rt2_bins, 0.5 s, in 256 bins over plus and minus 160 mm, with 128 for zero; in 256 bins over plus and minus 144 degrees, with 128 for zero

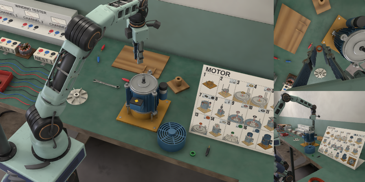R 552 -79 202, 1 0 -100, -60 -80 0, 22. Camera -557 -752 1358, 58 36 -73, 51 -86 -2

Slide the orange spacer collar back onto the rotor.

0 60 74 174 128 128 128 233
